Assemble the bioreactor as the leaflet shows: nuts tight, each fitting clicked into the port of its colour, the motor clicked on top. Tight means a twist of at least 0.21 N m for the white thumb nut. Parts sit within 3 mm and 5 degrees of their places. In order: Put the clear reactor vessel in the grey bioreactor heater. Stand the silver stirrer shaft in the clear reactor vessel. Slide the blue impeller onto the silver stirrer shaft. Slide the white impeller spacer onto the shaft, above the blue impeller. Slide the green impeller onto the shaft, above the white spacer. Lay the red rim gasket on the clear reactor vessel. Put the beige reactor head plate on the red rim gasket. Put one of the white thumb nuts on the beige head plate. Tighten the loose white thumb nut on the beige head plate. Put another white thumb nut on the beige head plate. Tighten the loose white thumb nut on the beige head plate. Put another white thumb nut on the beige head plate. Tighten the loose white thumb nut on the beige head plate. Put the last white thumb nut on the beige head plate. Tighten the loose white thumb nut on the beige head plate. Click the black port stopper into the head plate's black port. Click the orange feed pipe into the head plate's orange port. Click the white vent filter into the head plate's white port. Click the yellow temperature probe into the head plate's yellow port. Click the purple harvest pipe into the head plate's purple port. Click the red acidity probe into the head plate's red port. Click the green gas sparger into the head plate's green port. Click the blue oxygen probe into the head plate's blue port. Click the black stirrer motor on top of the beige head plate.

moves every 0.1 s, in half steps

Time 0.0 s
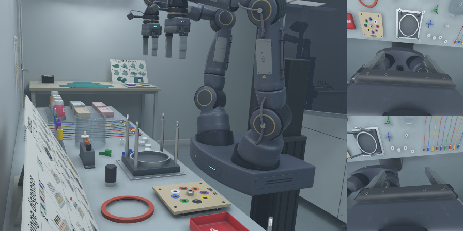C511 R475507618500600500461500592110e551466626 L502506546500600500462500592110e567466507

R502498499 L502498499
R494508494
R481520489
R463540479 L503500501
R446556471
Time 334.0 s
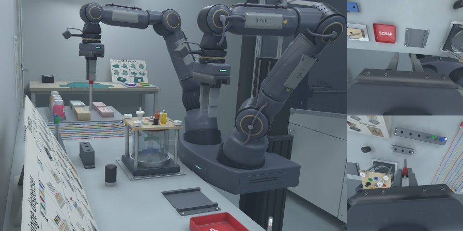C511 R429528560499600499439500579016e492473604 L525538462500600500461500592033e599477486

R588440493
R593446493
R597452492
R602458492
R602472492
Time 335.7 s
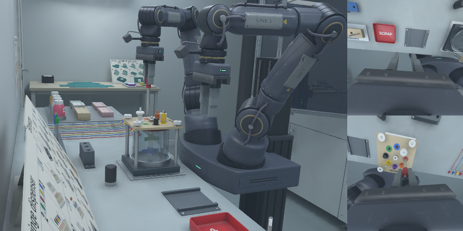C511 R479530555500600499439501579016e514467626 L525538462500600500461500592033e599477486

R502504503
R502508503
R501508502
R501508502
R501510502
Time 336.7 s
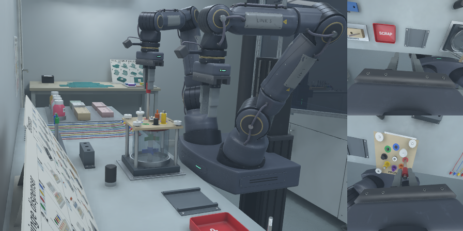C511 R480535555500600499439500579016e514467625 L524538462500600500461500592033e599477486

hold
hold
hold
R501518502
R501540502
R501558502
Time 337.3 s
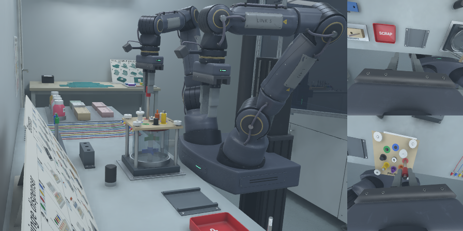C511 R479540555500600500439500579016e513467625 L525538462500600500461500592033e599477486

R502568503
R502570503
R503564501500500500500
R501550502
R501532502
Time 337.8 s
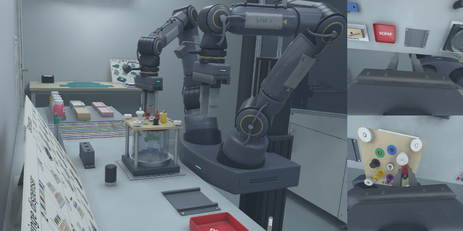C511 R480557555500600500439500579016e511467620 L524538462500600500461500592033e599477486

R501516502
R501510502
hold
hold
R503502501
R503498501
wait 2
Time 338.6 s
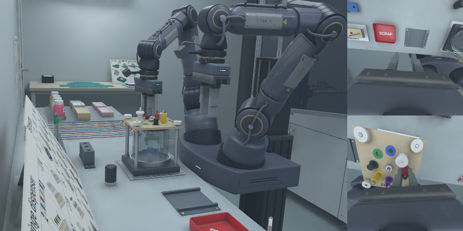C511 R480559555500600500439500579016e510467619 L524538463500600500461500592033e599477486

R503498501500500500515
R503498501500500500510
hold
hold
hold
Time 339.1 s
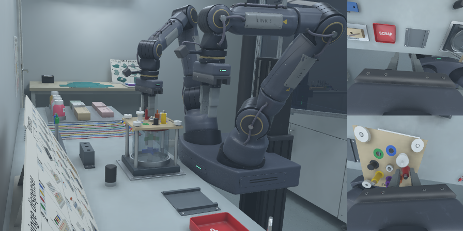C511 R480559555500600500439500579026e510467619 L525538462500600500461500592033e599477486

hold
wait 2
R502480503500500500505
R500458504
R499446503
R492446503
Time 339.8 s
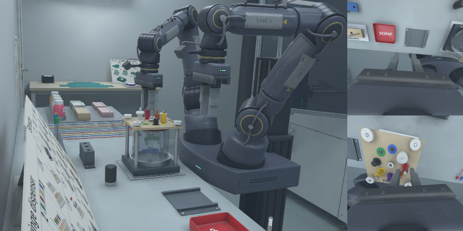C511 R480552555500600500439500579031e512467622 L525538462500600500461500592033e599477486

R468458509
R437472517
R414488522
R399498524
R395506525
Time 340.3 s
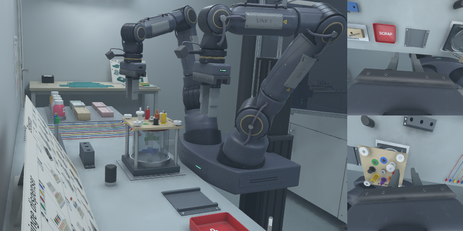C511 R462545559501600500439500579031e508467619 L525538462500600500461500592033e599477486

R396510524
R397514525e460510459
R397514525
R399516524
R397518525
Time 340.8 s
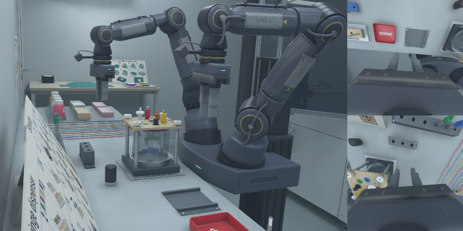C511 R433549566501600500439500579031e495471609 L524538462500600500461500592033e599477486

R397518525
R399520524
R399522524
R399526524
R404530521
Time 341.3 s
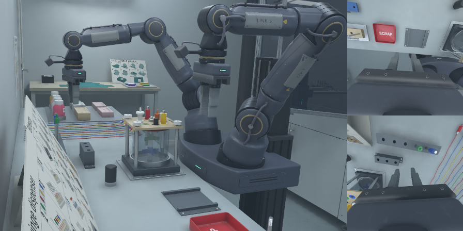C511 R405555572501600500439500579031e476484601 L524538462500600500461500592033e599477486

R415536519
R439542516
R463546509
R486548504
R497548502
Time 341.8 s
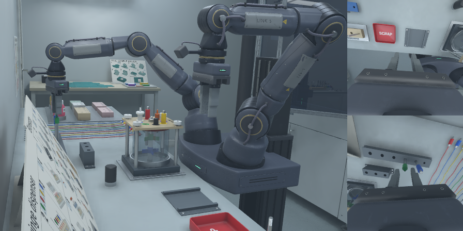C511 R390567575501600500439500579031e464496598 L524538463500600500461500592033e599477486

R503542501
R503532501
R503518501
hold
hold
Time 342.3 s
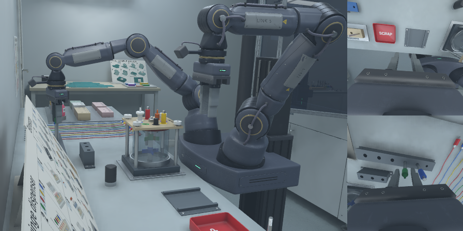C511 R390574575500600500439500579031e463498598 L524538463500600500461500592033e599477486

hold
R501498502500500500470
hold
hold
hold
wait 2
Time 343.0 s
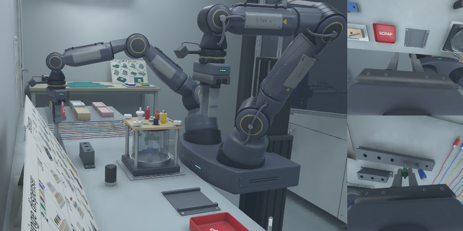C511 R390574575500600500439500579016e463498598 L524538463500600500461500592033e599477486

hold
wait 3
R501480502
R501462502
R503448501
R506446501
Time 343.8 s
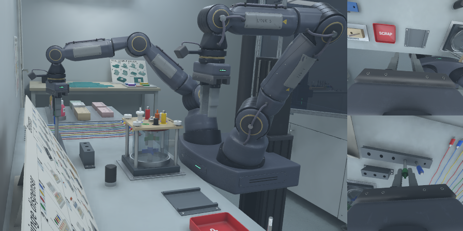C511 R390566575500600500439500579016e464496598 L524538463500600500461500592033e599477486

R514448496
R527456490
R553454478
R573446470
R583442463
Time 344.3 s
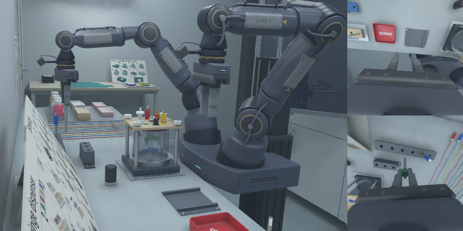C511 R403553569500600500439500579016e473487599 L524538463500600500461500592033e599477486

R587442461
R588444463
R586446464
R588446463
R589448462
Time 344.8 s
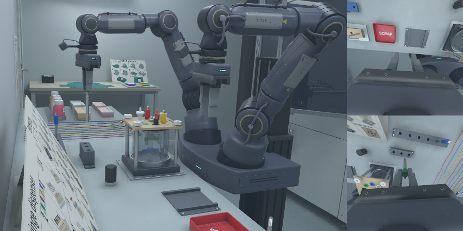C511 R426538559500600500439500579016e490475602 L524538462500600500461500592033e599477486

R591452461
R593456459
R591462461
R597466459
R596476460
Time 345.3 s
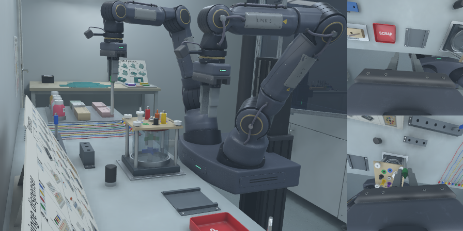C511 R451528547500600500439500579016e502469606 L524538462500600500461500592033e599477486

R599482458
R601490457
R599496458
R584502465
R567506471
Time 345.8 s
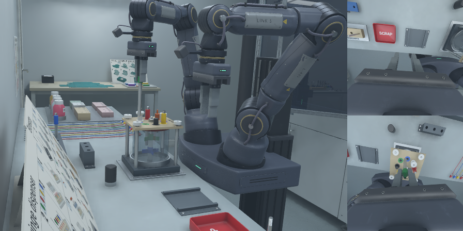C511 R476527536500600500439500579016e509467607 L525538462500600500461500592033e599477486

R543510482
R522514493
R509510499
R504502502
hold
hold
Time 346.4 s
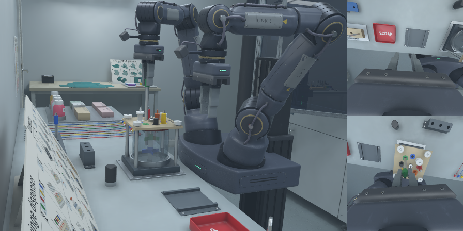C511 R480529534500600500439500579016e510466606 L524538462500600500461500592033e599477486

hold
R499502503
R499506503
R499508503e508500497
R500508504
R502508503
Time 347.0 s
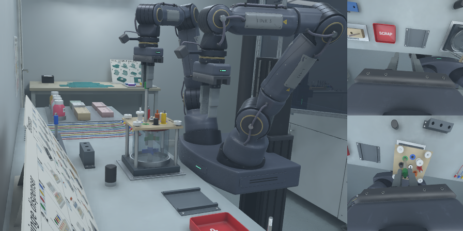C511 R480531534500600500439500579016e511466606 L525538462500600500461500592033e599477486

R501508502
R501510502
R501508502
R500506504
R500506504
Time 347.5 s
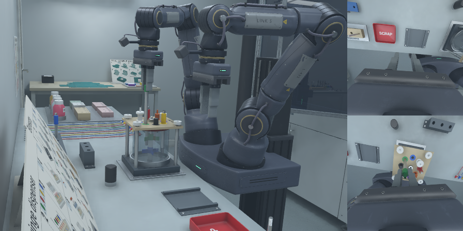C511 R480534534500600500439500579016e511466606 L524538462500600500461500592033e599477486

hold
R501500502
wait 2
R502516503
R502534503
R501550502
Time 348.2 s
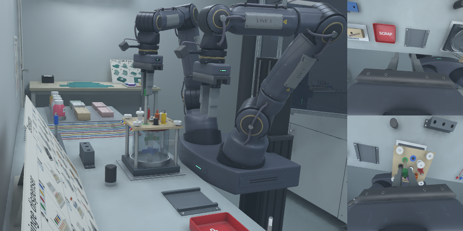C511 R480537534500600500439500579016e511467605 L525538462500600500461500592033e599477486

R501558502
R501564502
R502566503
R502560503
R502554503498500501500
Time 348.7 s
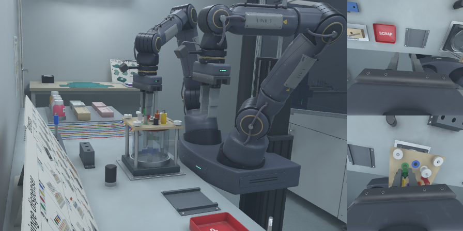C511 R480555534500600500439500579016e508467601 L524538462500600500461500592033e599477486

R501538502
R499522503
R499512503
R501510502
hold
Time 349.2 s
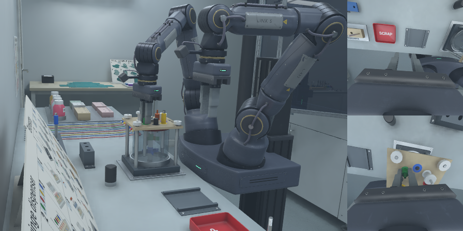C511 R480561534500600500439500579016e507468599 L525538462500600500461500592033e599477486

hold
R501502502
R501500502
R501498502
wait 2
R501498502500500500514
R501498502500500500510
hold
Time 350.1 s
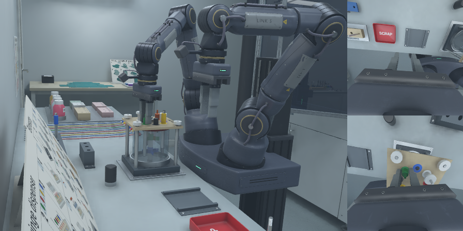C511 R480561534500600500439500579029e507468599 L524538462500600500461500592033e599477486

hold
hold
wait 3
R502478503500500500505
R500458504
R499446506
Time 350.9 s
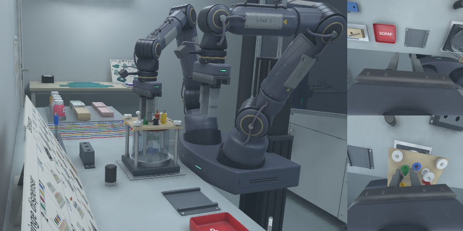C511 R480557534500600500439500579026e508468601 L524538462500600500461500592033e599477486

R493446507498498501500
R466458522498492501500
R437472538498486504500
R415488550496480505500
R405496556496476505500
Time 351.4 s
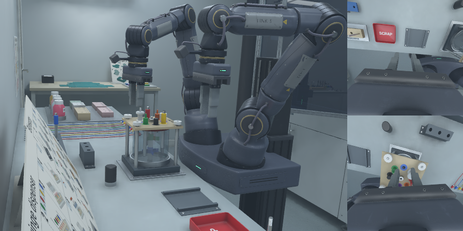C511 R468548541498600498431500573031e507467608 L525538462500600500461500592033e599477486

R402502555496476505500
R404506554496478505500
R404508557496478505500
R404510557496476505500
R406510553493476504500
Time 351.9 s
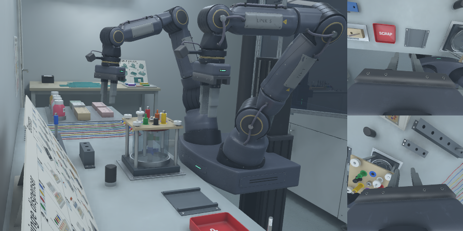C511 R441549556495600493417500556031e499470611 L524538462500600500461500592033e599477486

R406512553493478504500
R409512554495478503500
R407514555495476503500
R404516554493476504500
R404518554493478504500
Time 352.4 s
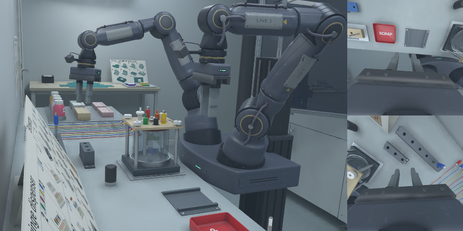C511 R415553570495599486407501536031e486476612 L524538462500600500461500592033e599477486

R404520554495478503500
R409522551495478503500
R414526551495478503500
R418532550495480503500
R442538535495486503500
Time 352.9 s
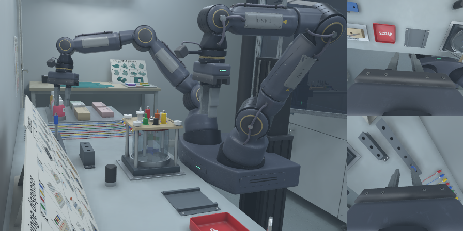C511 R390560584497598481401500517031e467491613 L524538463500600500461500592033e599477486

R467544519497492502500
R487546506498496501500
R497548502
R503544501
R503534501
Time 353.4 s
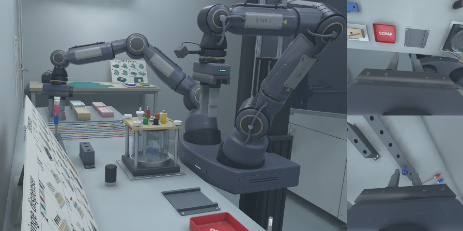C511 R385573586498598479401500512031e462498614 L524538463500600500461500592033e599477486

R503518501
hold
hold
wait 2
R503500501
hold
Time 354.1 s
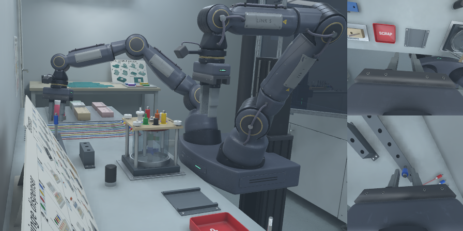C511 R385576586497598479401500513031e461498614 L524538463500600500461500592033e599477486

hold
hold
R502498499500500500470
hold
hold
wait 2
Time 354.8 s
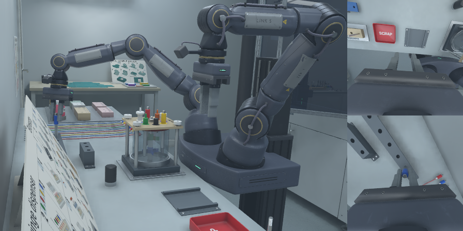C511 R385576586497598479401500513016e461499614 L524538463500600500461500592033e599477486

hold
hold
hold
R501480502
R501462502
R503448501e509486492
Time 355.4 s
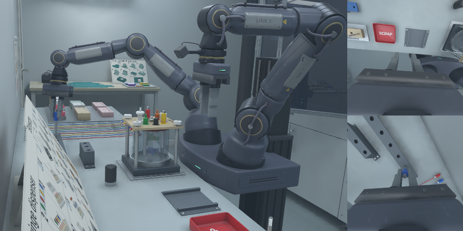C511 R385571586498598479401500513016e462498614 L524538463500600500461500592033e599477486

R504442500
R515434493500498500500
R528430489500496500500
R546426480500494500500
R563426469500494500500
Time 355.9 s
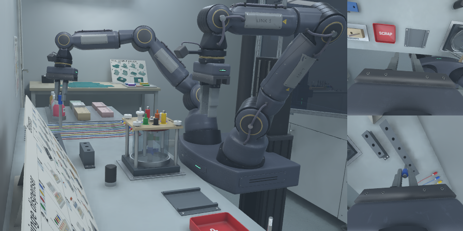C511 R393552582498598479400500510016e469490613 L524538463500600500461500592033e599477486

R573426462500492500500
R575432461500492500500
R577434460500492500500
R579436461502490499500
R583436459501490497500
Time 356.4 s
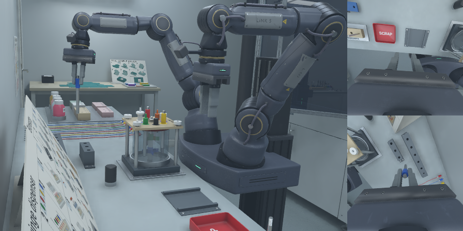C511 R413534571499598480400499502016e484477615 L524538463500600500461500592033e599477486

R581440460499490498500
R583442459500490500500
R586446459500490500500
R586450457499490498500
R586456457499492498500
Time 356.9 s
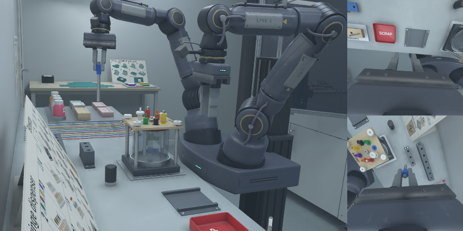C511 R434521561501598479400500493016e497471618 L525538463500600500461500592033e599477486

R591462453500492500500
R594470454500490500500
R597482452500490500500
R596496453499490498500
R591514456499490498500
